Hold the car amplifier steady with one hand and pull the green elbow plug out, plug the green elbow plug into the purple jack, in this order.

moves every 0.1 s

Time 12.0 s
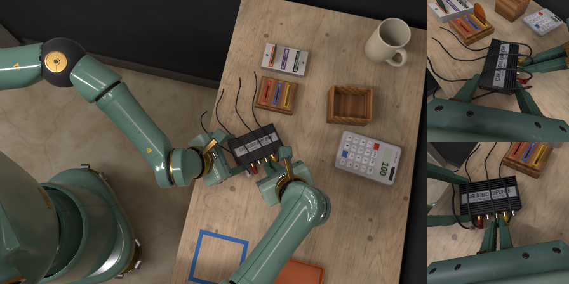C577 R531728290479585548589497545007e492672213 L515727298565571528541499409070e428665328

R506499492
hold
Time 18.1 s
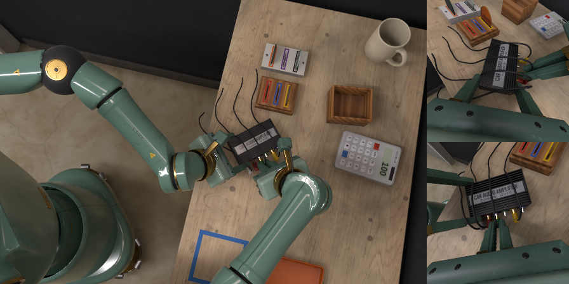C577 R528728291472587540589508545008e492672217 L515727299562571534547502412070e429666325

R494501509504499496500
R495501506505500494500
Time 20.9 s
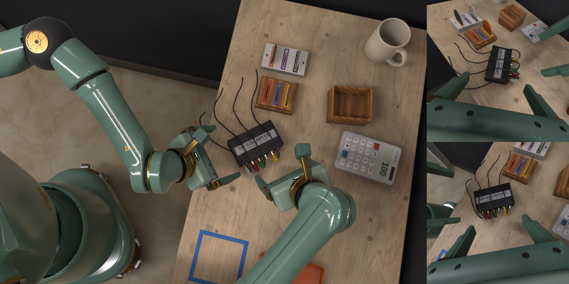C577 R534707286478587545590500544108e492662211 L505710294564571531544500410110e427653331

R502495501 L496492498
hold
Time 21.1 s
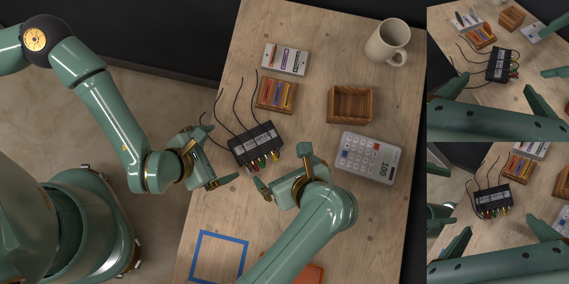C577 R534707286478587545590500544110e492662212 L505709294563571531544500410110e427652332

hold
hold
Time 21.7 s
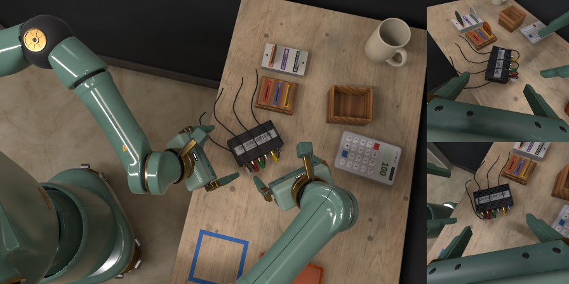C577 R534707286478587545590500544110e492662212 L505709294563571531544500410110e427652331

hold
hold
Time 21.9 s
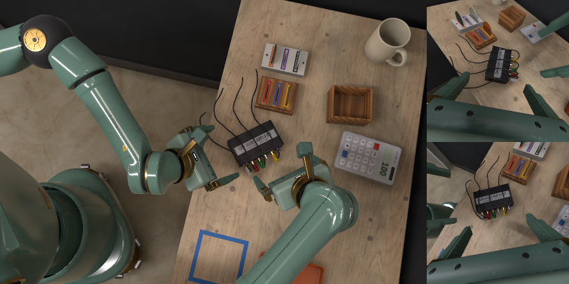C577 R534707286478587545590500544110e492662212 L505709294563571531544500410110e427652331

done
